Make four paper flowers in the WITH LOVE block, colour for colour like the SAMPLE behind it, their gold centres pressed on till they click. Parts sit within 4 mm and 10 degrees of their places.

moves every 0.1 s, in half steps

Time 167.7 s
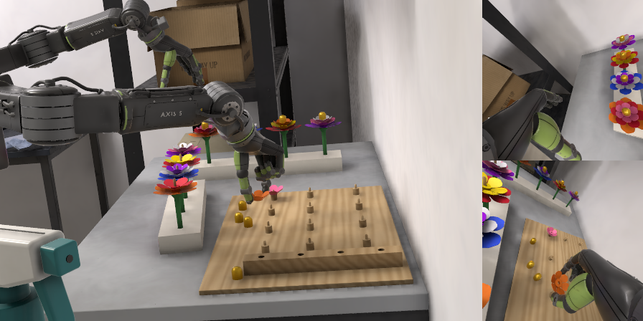C514 R495600585500600500557500582025t515519624i515574626m506544572r490540565l479539559e419544525 L455563728500600501419500441096t515512623i521394624m504394625r487393622l472396602e361531732

R438448578500494500500
R438448578500494500500
R440448577500494500500
R438452578500494500500
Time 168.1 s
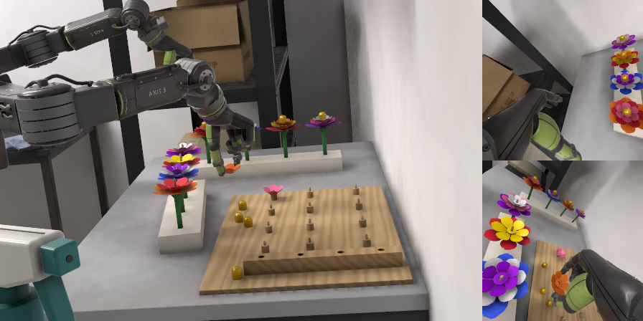C514 R482589601501600500553500585025t515519624i515574626m506544572r490540564l479539559e419543525 L455563728500600501419500441096t515512623i521394624m504394625r487393622l472396602e361531732

R436456579501494502500
R436464581501494502500
R435472584502492499500
R441480574
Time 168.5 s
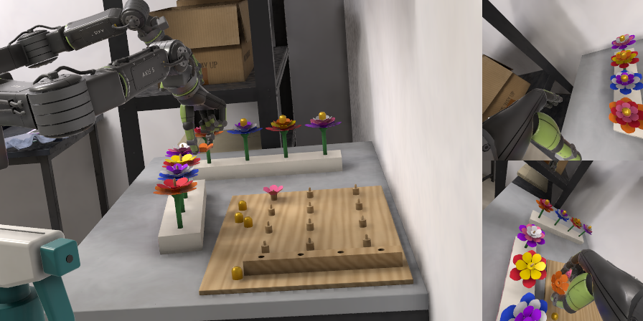C514 R469581618500600500549500587025t515519624i515574626m506544572r490540564l479539559e424541530 L455563728500600501419500441096t515512623i521394624m504394625r487393622l472396602e361531732

R454486556500496500500e523482524
R470492533e513484518
R487494513
hold
